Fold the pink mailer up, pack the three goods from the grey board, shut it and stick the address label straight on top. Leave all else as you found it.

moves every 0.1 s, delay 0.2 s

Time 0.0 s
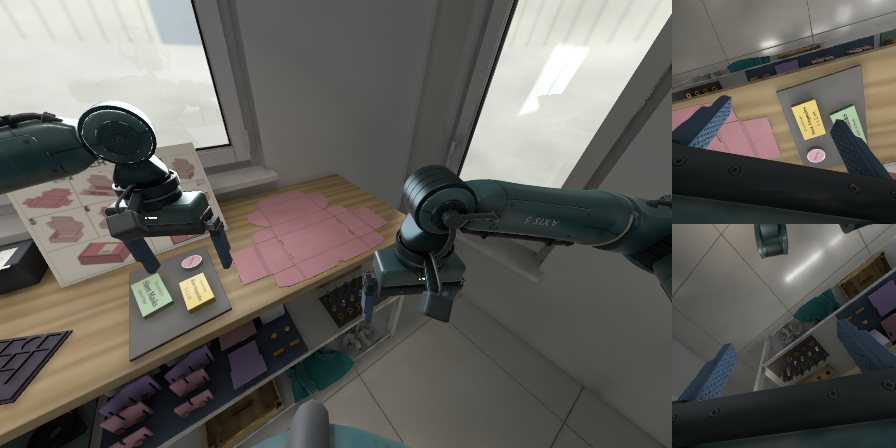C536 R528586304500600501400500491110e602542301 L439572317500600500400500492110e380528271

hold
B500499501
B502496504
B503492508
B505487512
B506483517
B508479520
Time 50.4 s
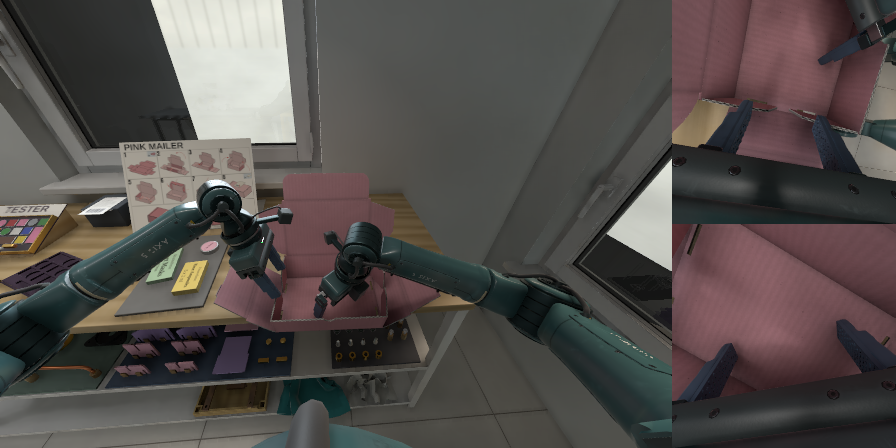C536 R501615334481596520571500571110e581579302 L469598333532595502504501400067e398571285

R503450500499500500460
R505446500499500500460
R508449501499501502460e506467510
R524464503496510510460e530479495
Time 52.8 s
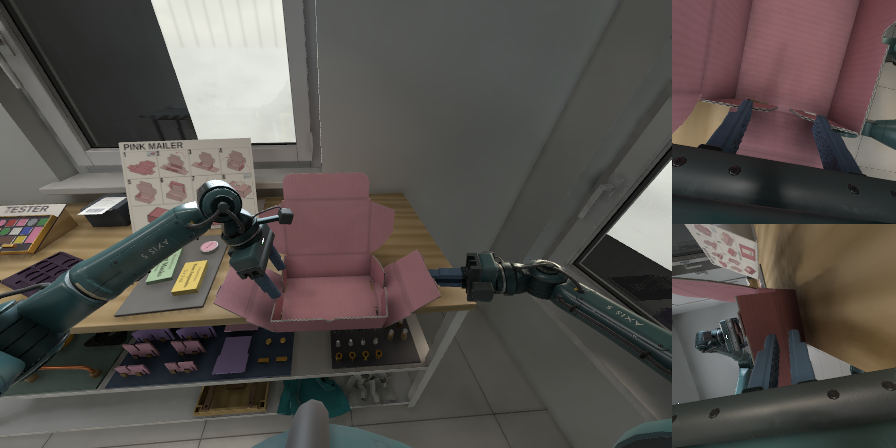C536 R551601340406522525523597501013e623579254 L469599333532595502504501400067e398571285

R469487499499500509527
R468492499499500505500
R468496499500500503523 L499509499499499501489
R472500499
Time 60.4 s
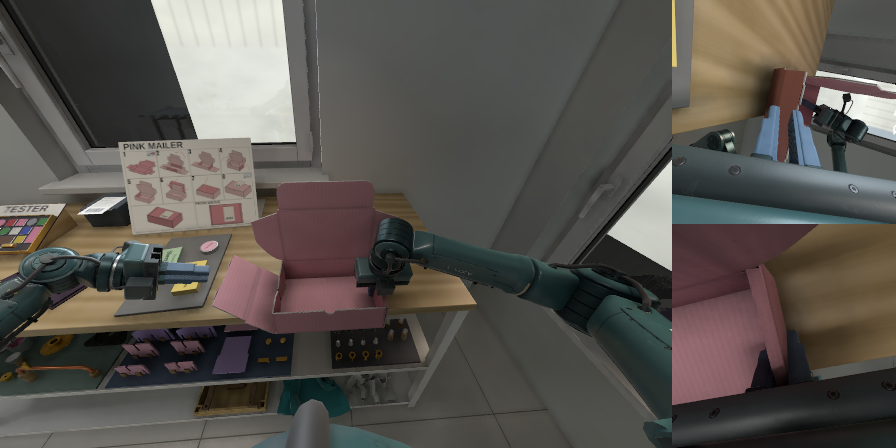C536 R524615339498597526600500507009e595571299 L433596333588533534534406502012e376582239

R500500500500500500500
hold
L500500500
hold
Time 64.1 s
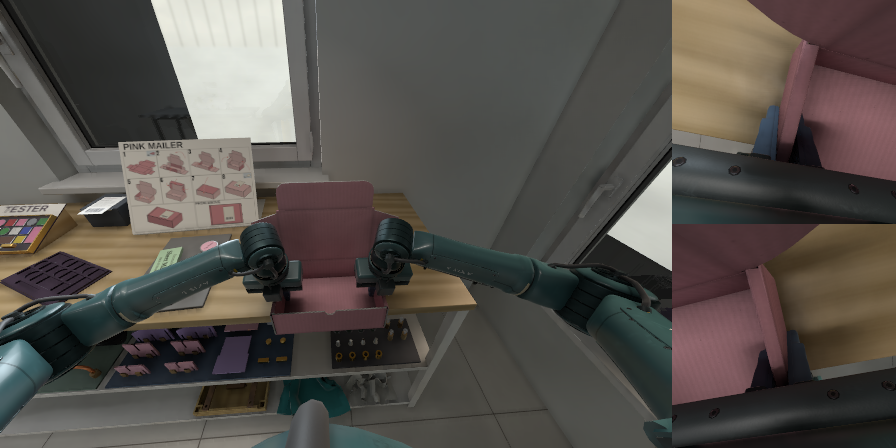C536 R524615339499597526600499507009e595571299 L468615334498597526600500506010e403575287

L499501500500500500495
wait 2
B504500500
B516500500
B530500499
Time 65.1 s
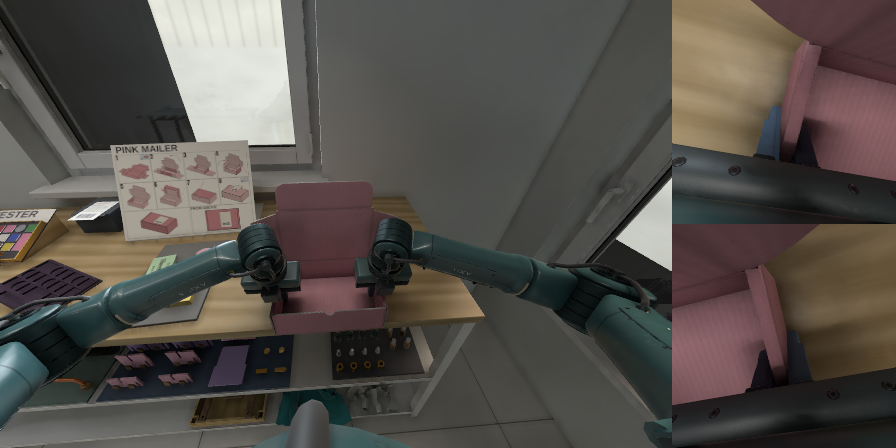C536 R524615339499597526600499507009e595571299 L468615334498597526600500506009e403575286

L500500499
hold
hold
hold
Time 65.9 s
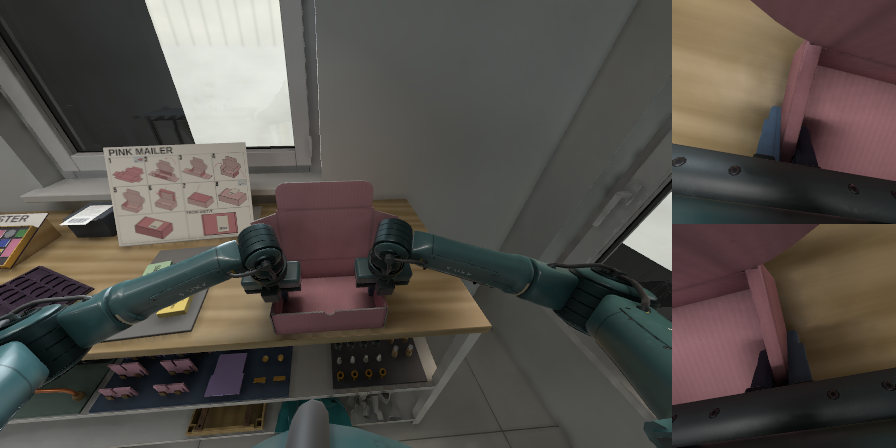C536 R524613339500594535600498507010e596571299 L468613334497594534600501506009e402575286

R503504507515500490507 L496505507516500514507e507496507
R503507508513500492507 L497508507513499513507e507491510
R503511507510501494507 L498512506508499509507e506494507
R502516507507501495507 L498516506506498506507
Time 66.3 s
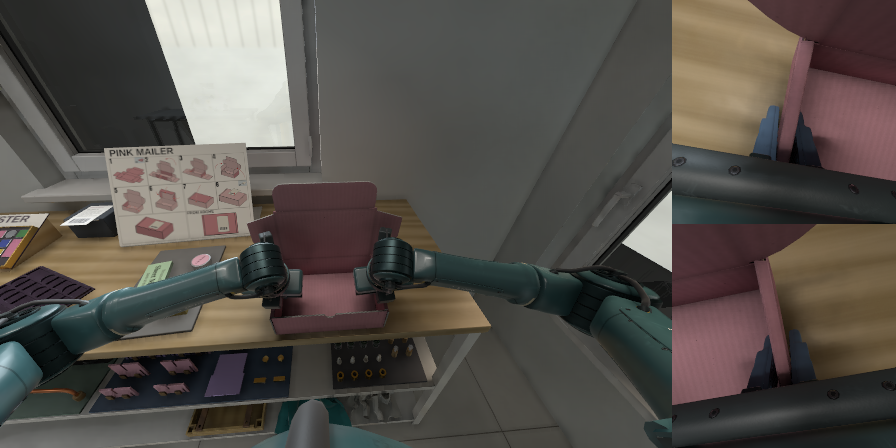C536 R524612340505587549599490508014e595571300 L468612336490587548599510504014e402573288

R502517506 L498517505505498505507
R502516505506502496507 L498516504506498505500
L498515504506498505507
R503514504507501497510 L498514503506498505510
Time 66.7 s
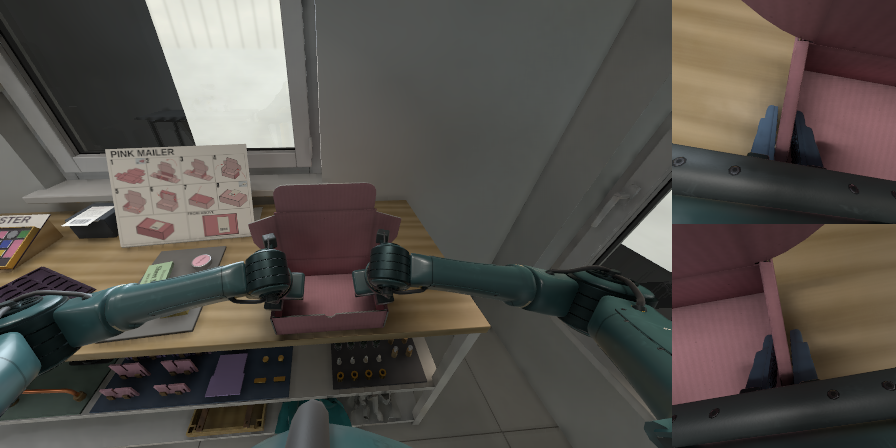C536 R524613341506586550599488509016e594571300 L467613337488586549599512504016e402572289

R503513503506501497508 L499514503506498504508
L499513501
hold
hold
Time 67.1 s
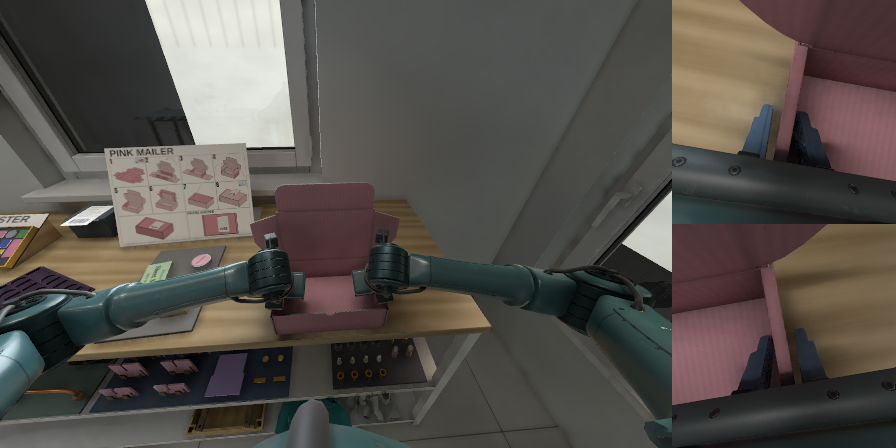C536 R525613342508586551599486508024e594571300 L467613337486586549599514505024e403572289

hold
hold
R501497496500501502504 L502498496501499498504
R500479491495502506500 L503480491496498494500
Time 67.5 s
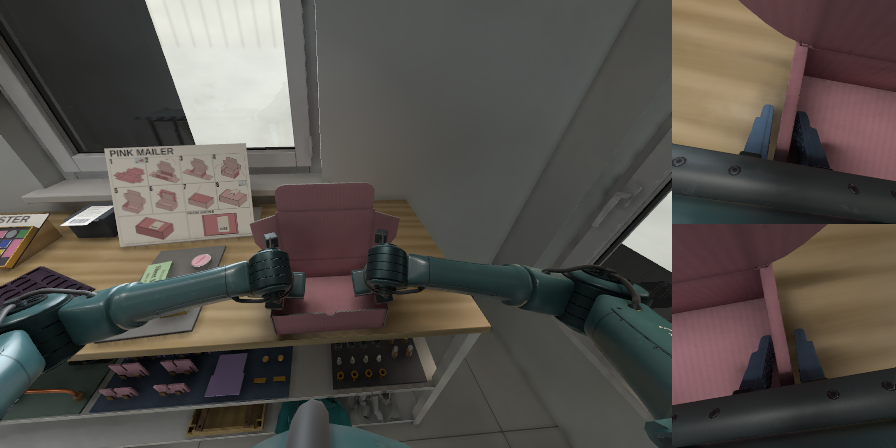C536 R525613342508585551599486508024e594571301 L467613337485586550599514505024e403572289

R499454488492502510500 L504454488494497490500
R501442484491500510500 L500442483492498489540e488474502
R519456489499493507500 L475459479493498492540e472476487
R539476496510486505500 L448481478495497496540e454485466
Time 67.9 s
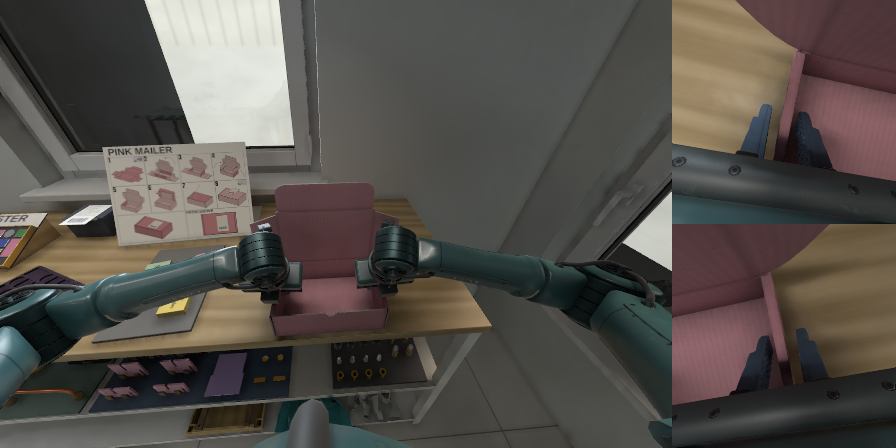C536 R525601337501591541600496507028e597565300 L468601332493591541600504507032e400566289

R551487500516482504500 L432495483495496499536e447489452
R548489500516483503500 L429499492495495500500
R530493500510489502500 L427503503496495500500
R511498500 L428506510496496500500
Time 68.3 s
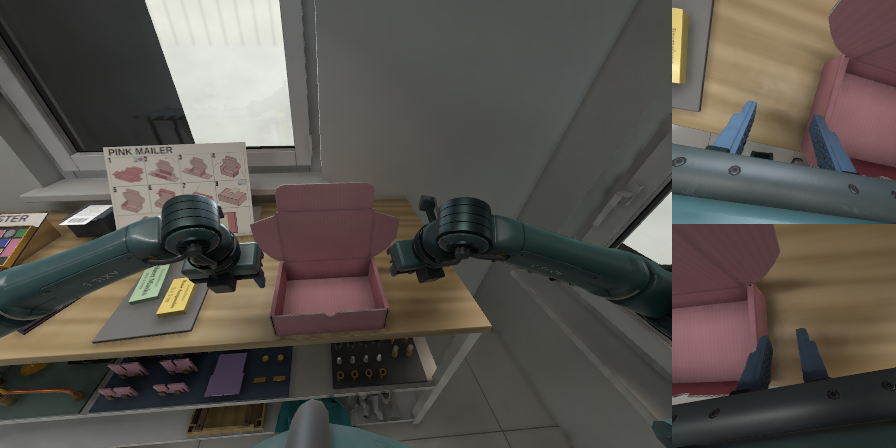C536 R541590335485584552596501526028e621558278 L446593325496594533599500511068e380560272

L427508514496496500500
L433507513496496499500
L457505508
L484502503
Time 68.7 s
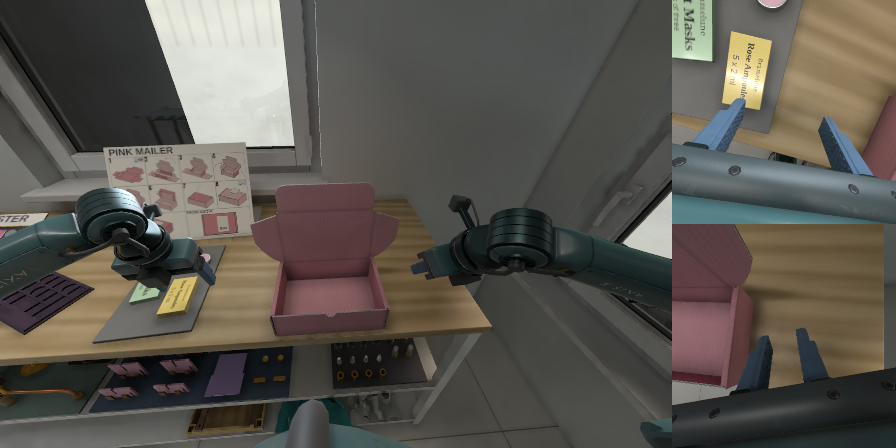C536 R546589335480581556594500533028e624556273 L413596330496596526598500518082e371556256

L499500500500499501500
hold
hold
hold
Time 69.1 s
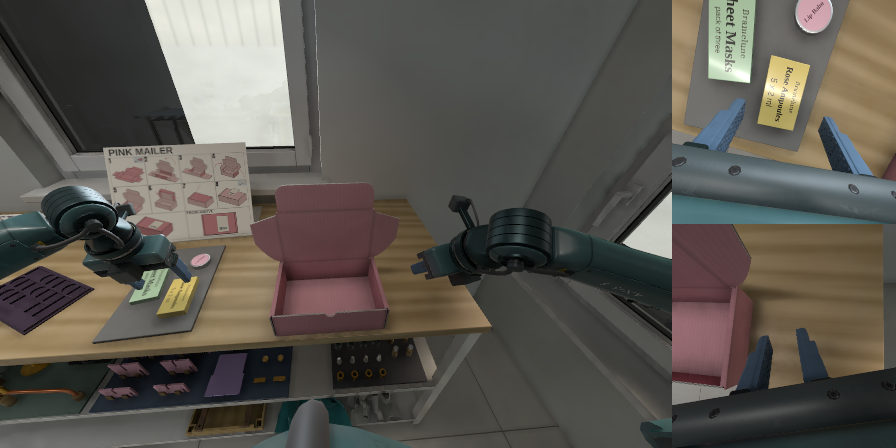C536 R546589335481581555595500532028e624556273 L409596330495597525598500520082e370556255

hold
hold
R500500499
hold
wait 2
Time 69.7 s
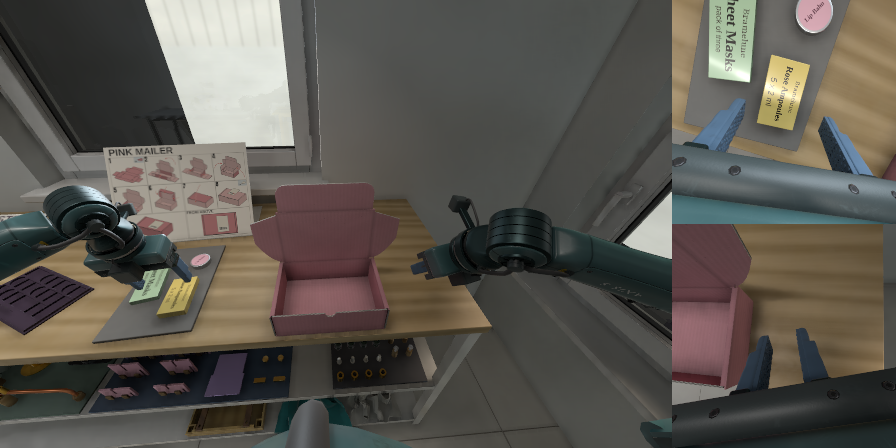C536 R546589335481581555595500532028e624556273 L409596330495597525598500520082e370556255

L499522500500501500500
L498543501500503500500
L497546501
L498532501500501500469
L500517500
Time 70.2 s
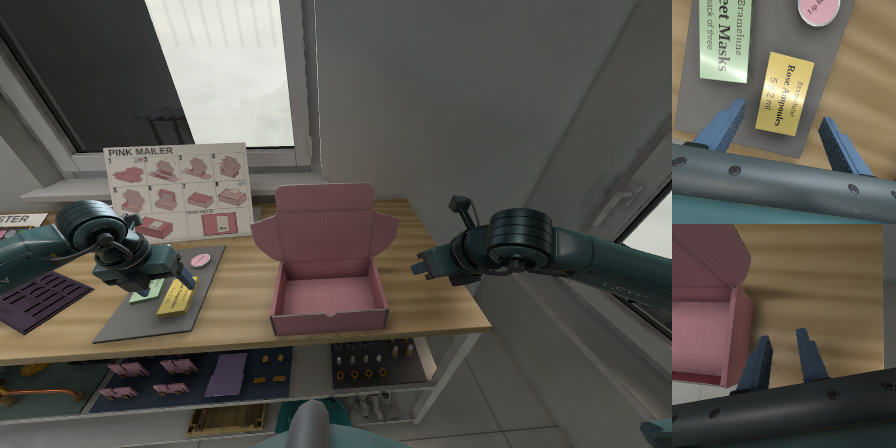C536 R546589335481581555595500532028e624556273 L409609331496597525598500517082e371559253

hold
hold
L500500500
hold
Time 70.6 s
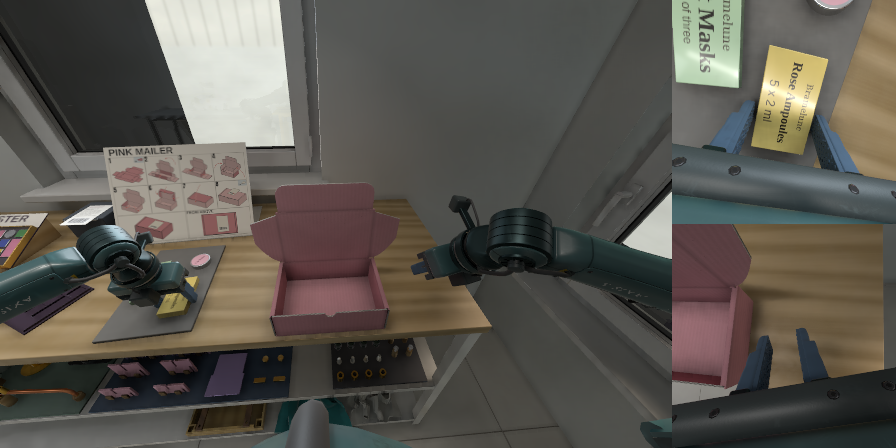C536 R546589335481581555595500532028e624556273 L408613331496597525599500517056e371560253

L500499500
L500491500500500500493
L500479500500500500504
L500461500
L500451500
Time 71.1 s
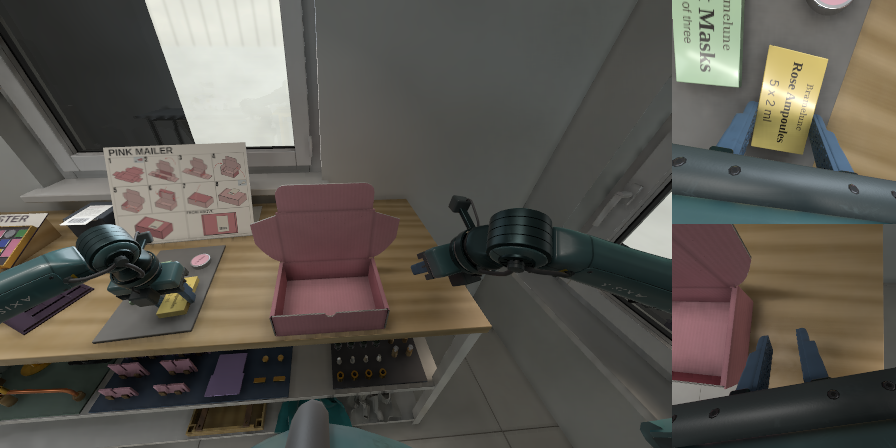C536 R546589335481581555595500532028e624556273 L408611331496597525599500517055e371559253

L500464500
L501488500500500500500
hold
L500501500
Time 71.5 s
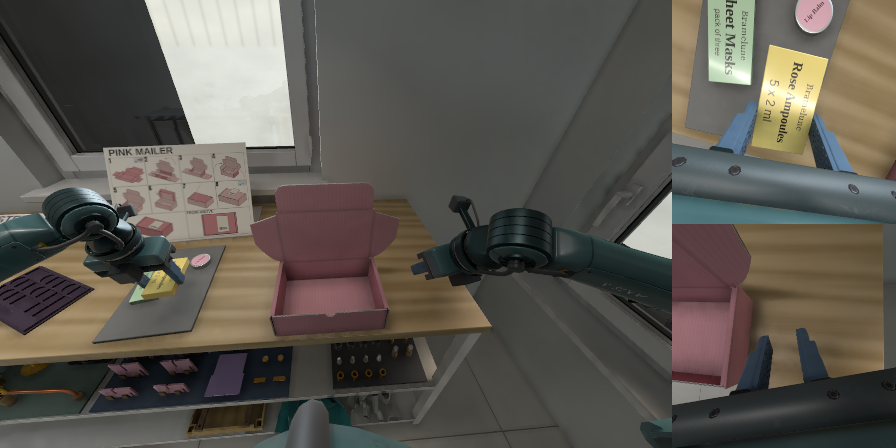C536 R546589335481581555595500532028e624556273 L408596331496597525598500517055e370556255

hold
hold
hold
L525496492500501500500e503498508
L550493484
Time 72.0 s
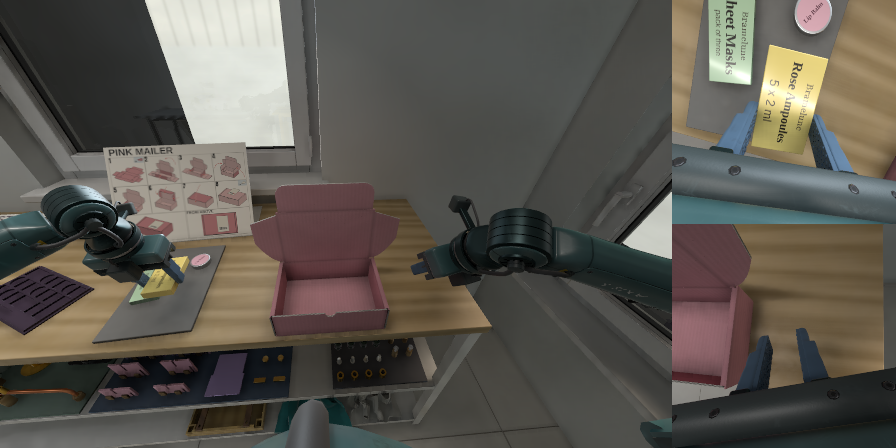C536 R546589335481581555595500532028e624556273 L409596331496597525598500517055e370556254

L563491480500502500500
L563492481500502500500
R500500500 L564493486500503500500
L565495492
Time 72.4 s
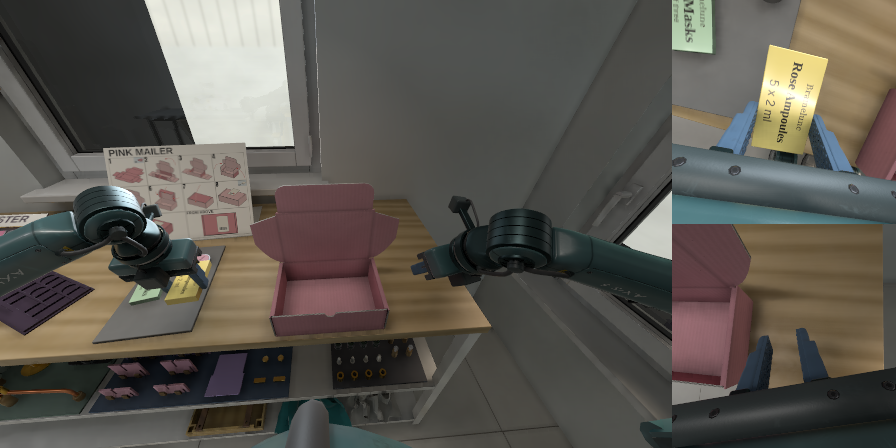C536 R546589335481581555595500532028e624556273 L435593322496596526599500515055e375558264

L565498500499502499500e537497548
L565499505500502499500e541485547
L565499507500503499500e544483543
L565500507e551489539
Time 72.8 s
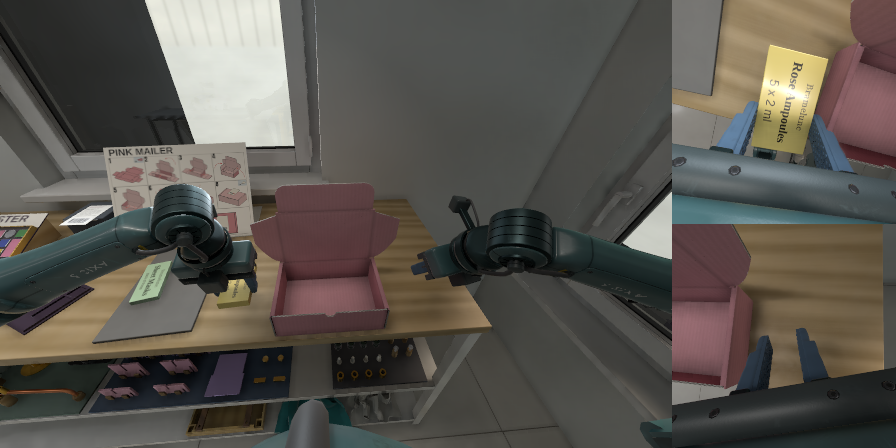C536 R546589335481581555595500532028e624556273 L458591322496597526599500512055e391557285

L565500507500502499500e552485534
L565501508501502500500e555487529
L564506510501502500500e557495523
L560515511
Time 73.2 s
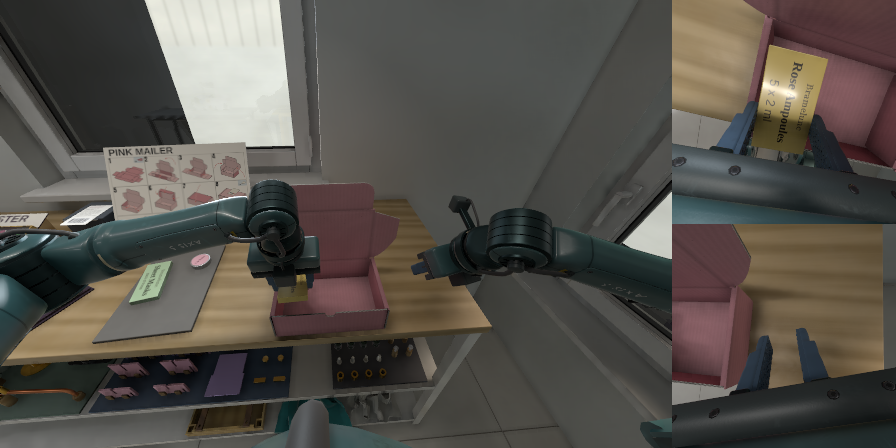C536 R546589335481581556595500532028e624556273 L486592325497597526600501509055e413551299

L548530512500501499500
L534544509
L516548505
L505542502500500500513
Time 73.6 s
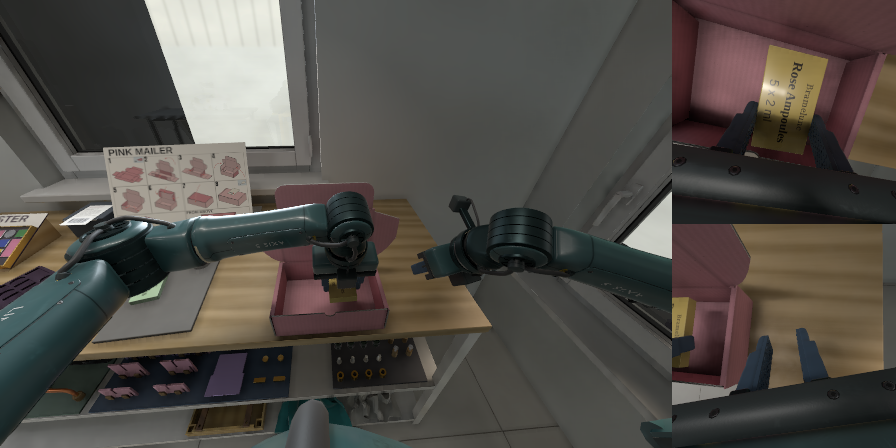C536 R546589335481581555595500532028e624556273 L507606329498597525600501508055e433555304

L499525501
L499510500
hold
L499497500
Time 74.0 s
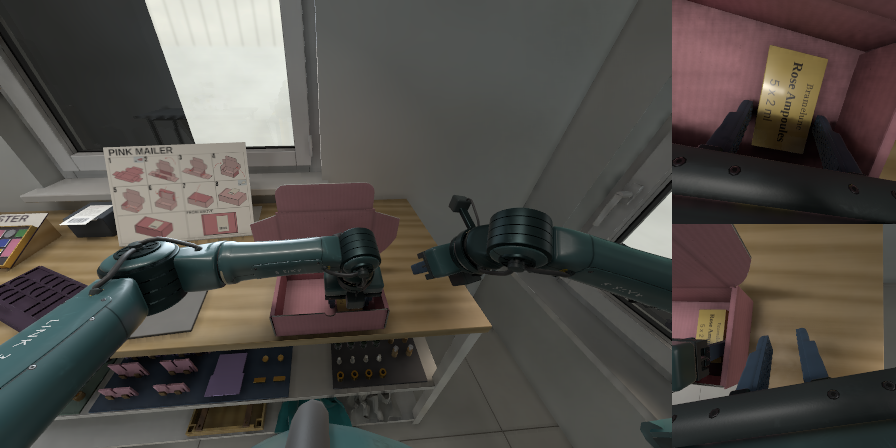C536 R546589335481581555595500532028e624556273 L508614330497597526600501508068e435561303

L500480500
L500462500
L497451496
L489452492500500499516
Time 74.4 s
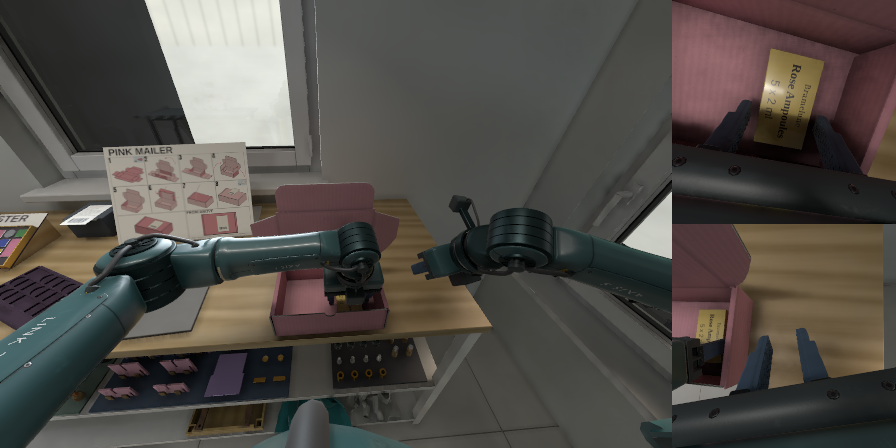C536 R546589335481581555595500532028e624556273 L507604329498597526600500508068e434557304

L468468492500499499500
L446487493500497500500
L435499494500496501500
L433501493500496501500
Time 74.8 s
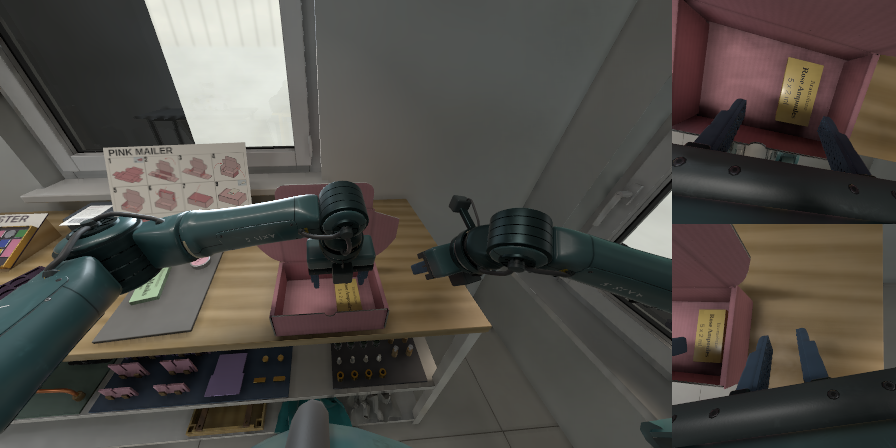C536 R546589335481581555595500532028e624556273 L492592326498596526599500510084e422551302

L434500493499496500500
L433500494499496500500
L433501496499497501500
L434501498500497501500
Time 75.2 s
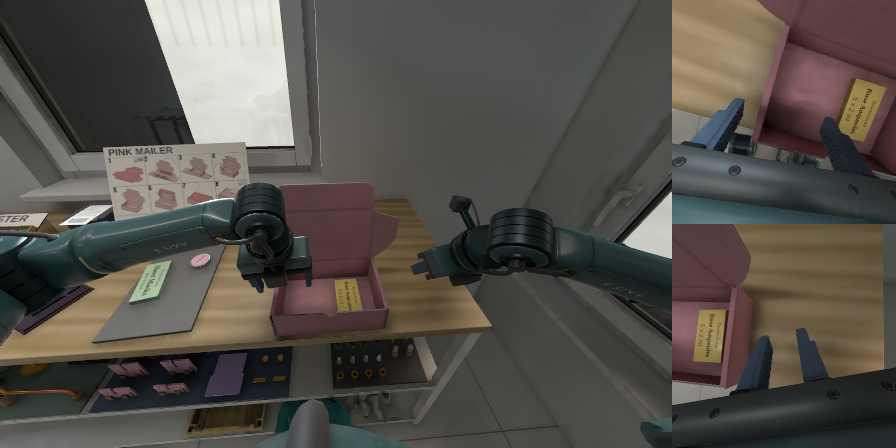C536 R546589335481581555595500533028e624556273 L467592324497596526599499515084e397552290

L435502503500496500500
L435502509500496500500
L436503515500496501500e474495463
L437503519500496501500e480495468
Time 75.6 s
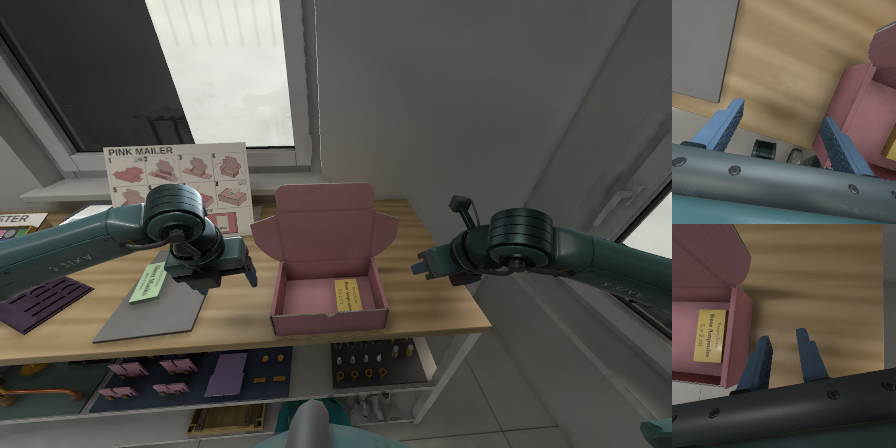C536 R546589335481581555595500532028e624556273 L437593326495597526598499520084e379551272

L437504522500496501500e485495474
L437504522500496500500
L438503522500496500500
L438503522500496501500
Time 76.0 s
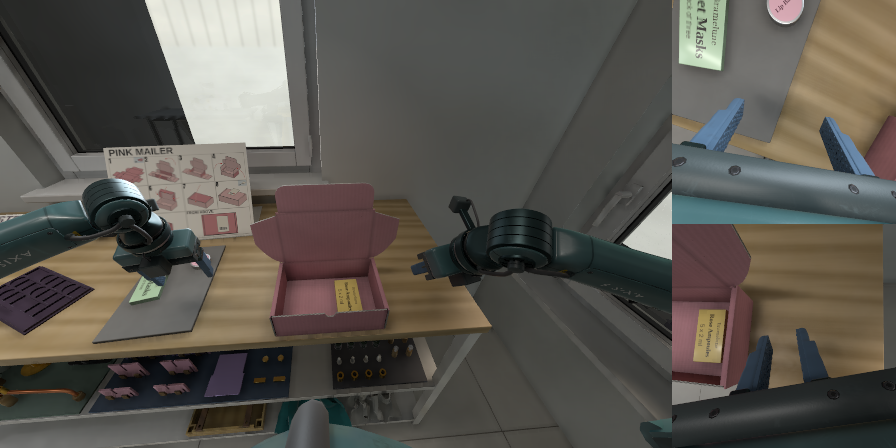C536 R546589335481581555595500532028e624556273 L414594334494597525597500525084e372549261

L438504522500496501500
L442504520
L464502512501498500500
L487500505
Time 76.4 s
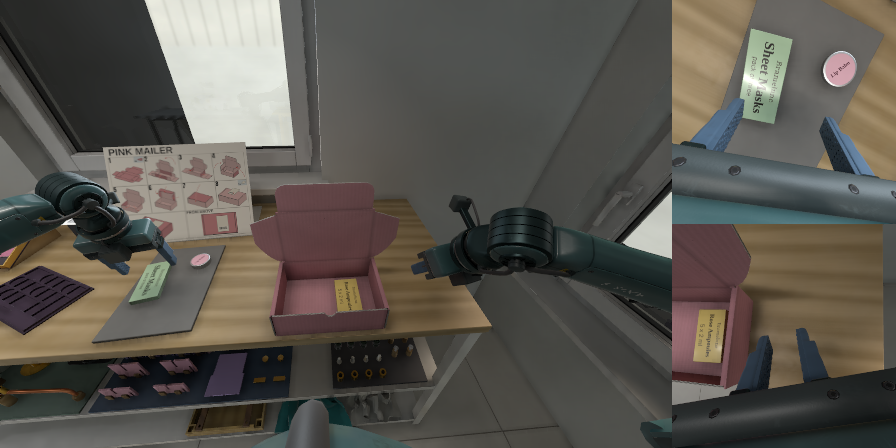C536 R546589335481581555595500532028e624556273 L386596344493597524595500530084e371549258

hold
L501500501500500501500
L501504501
L499522503500501500500
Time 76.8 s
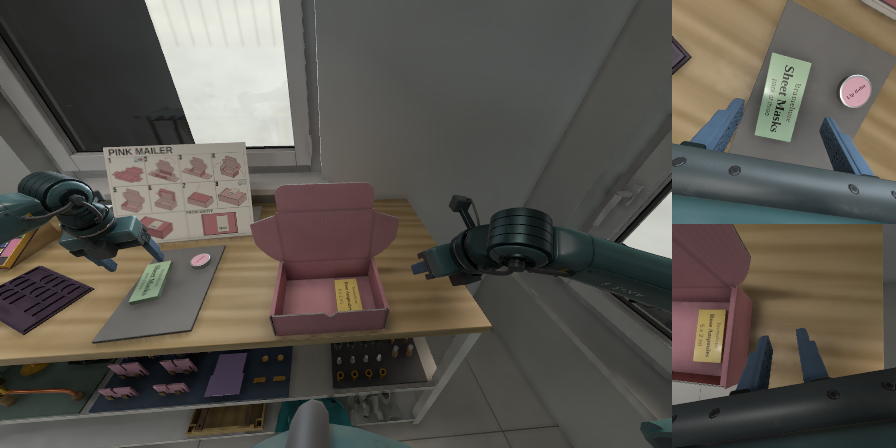C536 R546589335481581555595500532028e624556273 L385596345492597525595500531084e371549258

L497540504500502500500
L497543503
L499532501500501501469
L500517500
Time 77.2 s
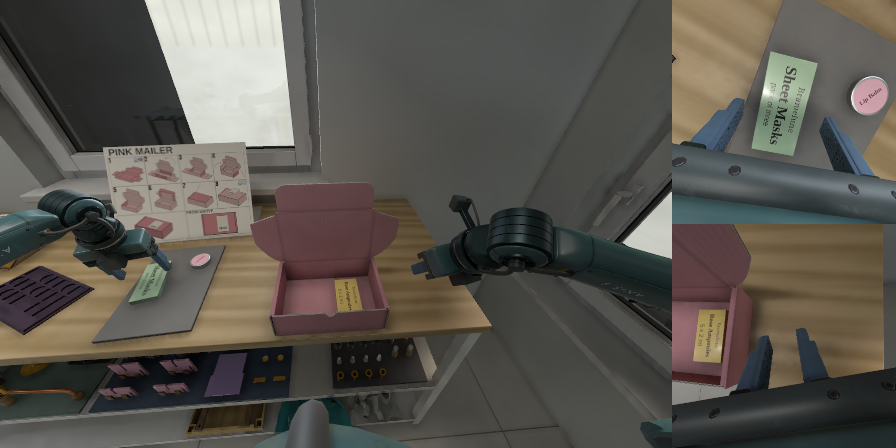C536 R546589335481581555595500532028e624556273 L384609346493597525596500529084e372553259

L501506500500500500500
L500500500
hold
L500500500500500500493
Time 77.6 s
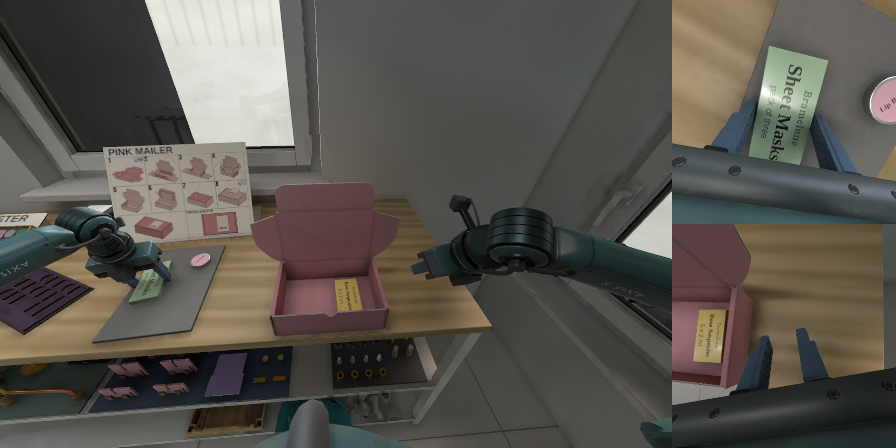C536 R546589335481581555595500532028e624556273 L384613346492597525596500529057e372555259

L500498500
L500490500
L500478501
L500461501e498485499
L501452500
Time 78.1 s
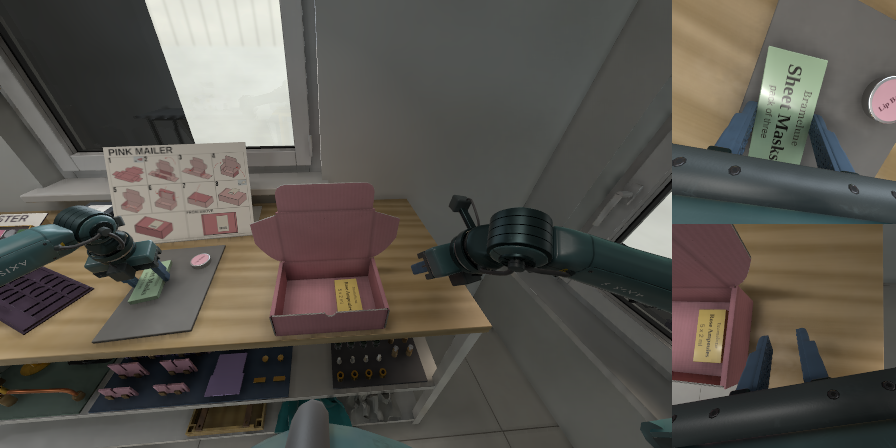C536 R546589335481581555595500532028e624556273 L384611346492597525596500529057e372554259

L500465500
L500487500
hold
hold
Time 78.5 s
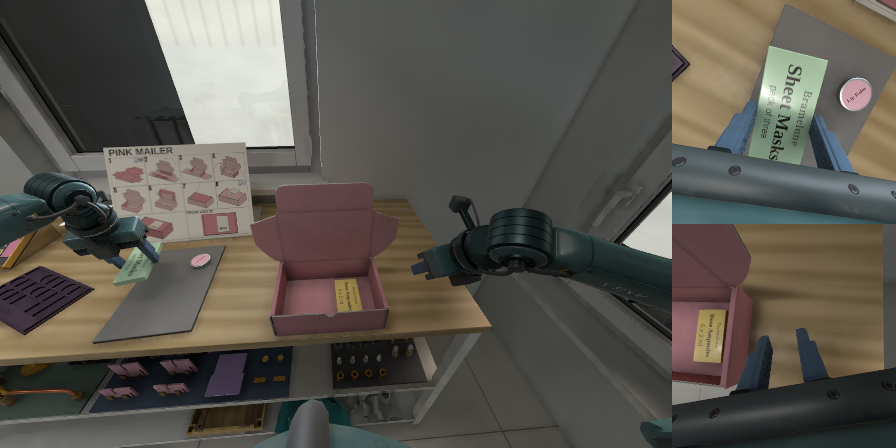C536 R546589335481581556595500532028e624556273 L384596346492597525596500529057e371549259

L520497483500501500500
L540495467500503500500
L549493458500504500500
L549493458500504499500
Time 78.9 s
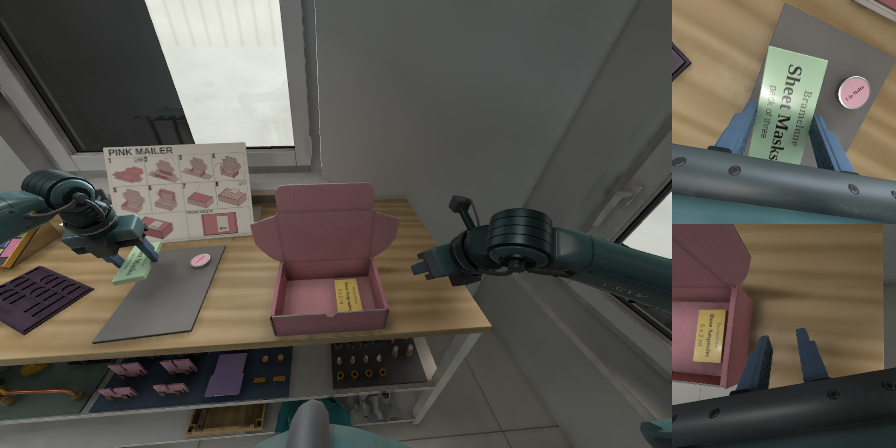C536 R546589335481581555595500532028e624556273 L389595342492597525596501528057e370549255

L550494460499504499500
L552494463499504499500
L557496476499504499500
L562498490500505500500e514502536
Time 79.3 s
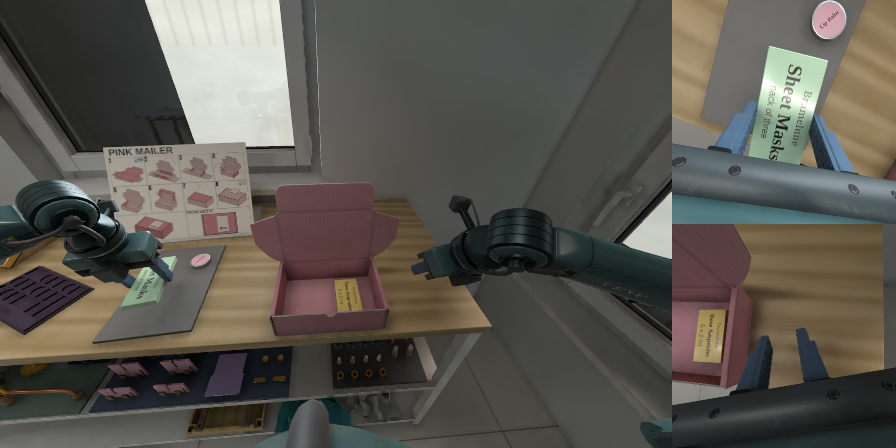C536 R546589335481581555595500532028e624556273 L410592325494596525597501522057e368548251

L564499503500505500500e522503549
L565500508500504499500e530504554
L564500510500504499500
L563500511500504500500
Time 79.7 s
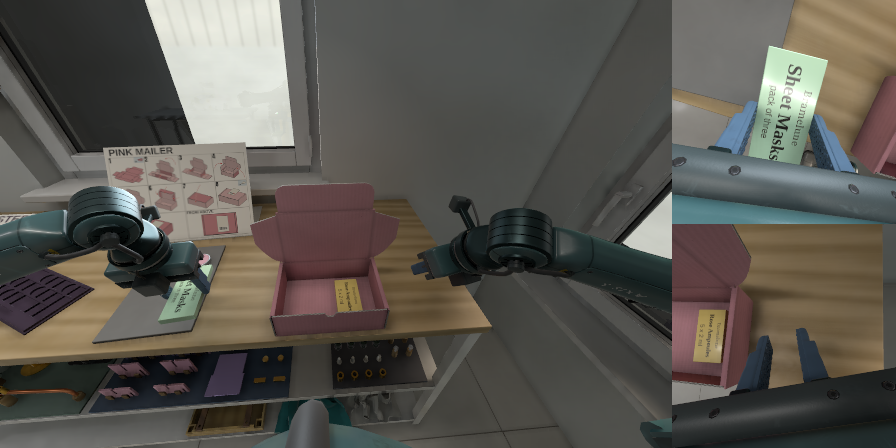C536 R546589335481581556595500532028e624556273 L435592321495597526599501516057e377550269

L564500511500504500500
L563502511500504500500
L561508513
L557516514500502499500
